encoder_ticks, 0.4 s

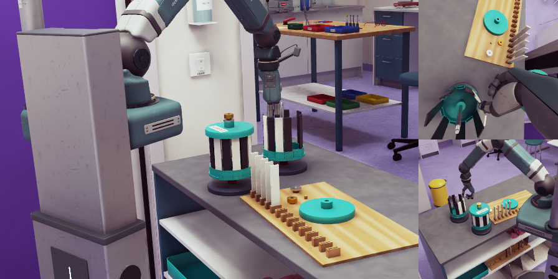R joints 0 45 89 45 150, 644 8 206, 52 31 -80, -68 -41 -60, 6, tips 15 38 124, 21 58 98, 4 60 103. Torso joints 767. Base. Camera -900 -1119 628, 71 65 -25, 66 -75 -6
2044,2564,3061,2565,3750,6,15,38,124,21,58,98,4,60,103,767,0,0,2048

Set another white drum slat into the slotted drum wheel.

2129,2471,3281,2441,3516,6,15,37,124,21,58,98,4,61,103,767,0,0,2048
